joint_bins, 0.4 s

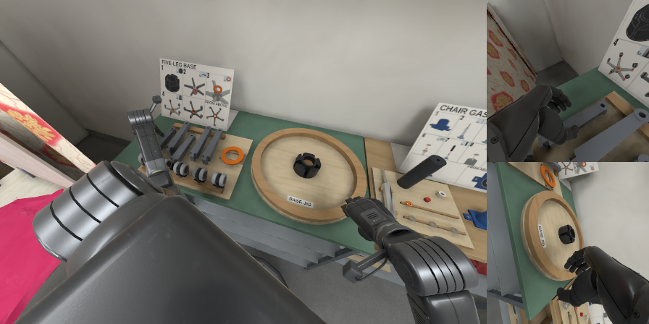R joints 21 27 -37 137 19 -91 -9, 367 -97 169, 35 -24 -91, 57 82 0, 42, tips 15 18 124, 21 75 125, 4 75 125, -12 76 122, -27 78 110. L joints 10 23 62 92 -7 -76 46, 256 737 95, 36 7 -93, 23 -97 1, 40, tips 15 -19 124, 21 -75 125, 4 -74 125, -12 -75 122, -27 -77 109. Torso joints 347. Base. Head 39 52. Camera 52 49 651, 47 38 -80, 63 -78 0

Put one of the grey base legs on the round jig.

128 128 128 128 128 128 128 111 128 128 128 128 128 128 128 128 128 128 128 128 128 128 128 127 127 129 129 128 128 127 106 128 128 128 128 128 128 128 128 128 128 128 128 128 128 128 128 128 128 128 128 128
